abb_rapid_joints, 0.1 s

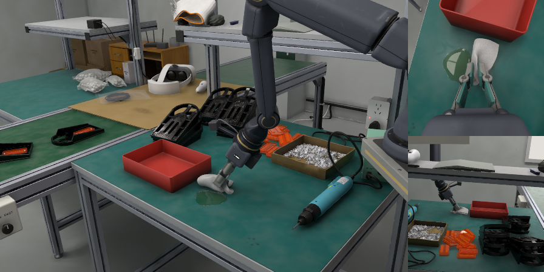R joints -54 61 -16 116 142 37 24, 431 324 783, 24 49 -84, 90 -44 0, 9. Camera -454 371 1275, 92 -1 -38, -3 -100 -5
MoveAbsJ [-53.5,61.5,-16.5,116.4,141.9,37.2,24.4], vmax, fine, tool0;
g_MoveTo 8.8;

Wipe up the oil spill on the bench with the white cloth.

MoveAbsJ [-53.6,62.7,-15.4,114.6,141.4,36.6,23.6], vmax, fine, tool0;
g_MoveTo 4.8;
